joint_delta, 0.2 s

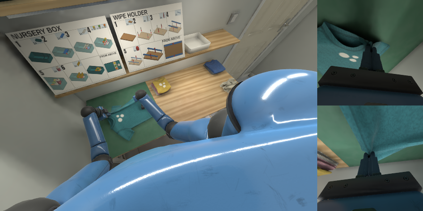R joints -16 16 80 -6 -66 11, 630 -76 77, 51 6 -86, -10 99 0, 4. L joints 4 14 85 14 -82 -90, 586 198 71, 29 -22 -93, 96 11 28, 4. Torso joints 767. Base. Camera 89 -27 856, 45 -20 -87, -41 -91 0

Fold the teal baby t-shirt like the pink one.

R497477571495476505501 L501471573506504493496 B500500500
